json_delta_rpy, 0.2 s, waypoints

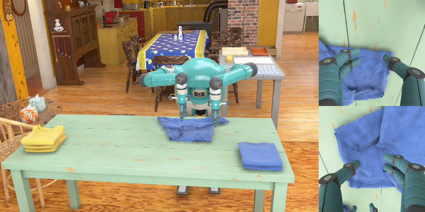R 567 -86 891, 1 0 -100, -100 2 -1, 45, tips 0 -32 146, 12 31 147, -12 30 147. L 612 107 876, 0 1 -100, 100 -2 0, 45, tips 0 32 145, 12 -31 147, -12 -30 147. Base. Camera 2408 80 1661, -92 -15 -35, -15 99 -4

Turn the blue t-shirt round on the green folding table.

{"right": {"position": {"x": 1.5, "y": -1.4, "z": -0.9}, "rotation": {"roll": 0.1, "pitch": 0.2, "yaw": 0.0}, "thumb": {"thumb_x": 0.0, "thumb_y": -0.1, "thumb_z": 0.0}, "index": {"index_x": 0.0, "index_y": 0.1, "index_z": -0.1}, "middle": {"middle_x": 0.0, "middle_y": 0.1, "middle_z": -0.1}}, "left": {"position": {"x": 1.3, "y": -1.3, "z": -1.0}, "rotation": {"roll": 0.1, "pitch": 0.2, "yaw": 0.0}, "thumb": {"thumb_x": 0.0, "thumb_y": 0.3, "thumb_z": 0.0}, "index": {"index_x": 0.0, "index_y": -0.1, "index_z": -0.1}, "middle": {"middle_x": 0.0, "middle_y": -0.1, "middle_z": -0.1}}, "base": {"forward": 30.1, "left": -24.5, "turn_left": -0.3}}
